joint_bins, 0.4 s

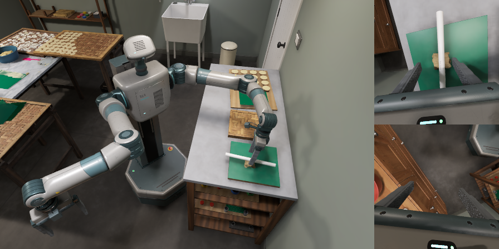R joints 104 4 87 90 76 92 86, 495 -637 1049, 0 0 -100, 0 100 0, 128. L joints 89 41 -83 79 96 -87 77, 708 265 954, 2 -20 -98, -63 76 -17, 88. Torso joints 669. Base. Camera 1063 -442 1971, -55 41 -72, 61 79 -1

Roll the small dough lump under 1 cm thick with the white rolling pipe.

129 128 127 127 127 129 128 255 95 155 158 131 184 180 124 255 125 128 128 128
